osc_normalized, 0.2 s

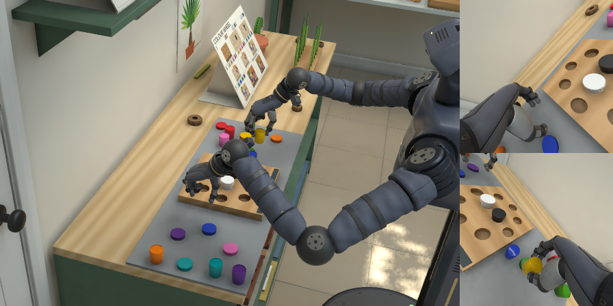R 567 -170 102, -1 0 -100, 94 33 -1, 27, tips 15 27 124, 24 69 125, 7 69 125, -10 42 56, -22 41 52. L 645 211 93, 0 0 -100, -96 29 0, 44, tips 15 -17 124, 24 -76 125, 6 -76 125, -10 -41 66, -22 -39 59. Base. Camera 277 1460 1111, 19 -81 -55, -96 -27 7

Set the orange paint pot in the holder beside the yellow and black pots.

[0.163, 0.245, 0.028, 0.000, 0.000, 0.000, 0.74, 0.000, -0.007, 0.006, 0.000, 0.000, 0.000, 0.000, 0.000, 0.000, 0.001, 0.014, -0.008, -0.002, 0.006, -0.007, 0.073, 0.256, -0.009, -0.004, -0.001, 0.049, 0.07, 0.000, 0.000, 0.000, 0.000, 0.000, 0.000, 0.000, 0.000, 0.000, 0.000, 0.000, 0.000, 0.000, 0.000, 0.000, 0.000, 0.000, 0.000]
